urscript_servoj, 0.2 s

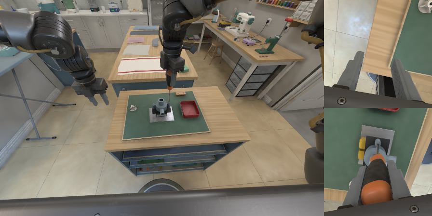R joints 134 -1 -132 87 -50 46 -118, 545 -60 265, 0 -1 -100, -90 -44 0, 29. L joints 125 35 -121 113 -70 22 -13, 490 272 193, 0 0 -100, 6 -100 0, 43. Torso joints 736. Base. Head -2 50. Camera 127 -3 568, 65 -3 -76, -4 -100 0
servoj([2.3430, -0.0210, -2.2982, 1.5261, -0.8682, 0.8011, -2.0558]) # right
rq_move(188) # right
servoj([2.1810, 0.6134, -2.1149, 1.9698, -1.2293, 0.3876, -0.2269]) # left
rq_move(156) # left
set_torso([0.736])
set_base([0.000, 0.000, 0.0000])
set_head([-0.0408, 0.8685])

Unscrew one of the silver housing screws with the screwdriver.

servoj([2.3454, -0.0218, -2.2978, 1.5194, -0.8729, 0.8104, -2.0507]) # right
rq_move(255) # right
servoj([2.1812, 0.6129, -2.1150, 1.9687, -1.2295, 0.3883, -0.2275]) # left
set_base([0.000, 0.000, -0.0002])
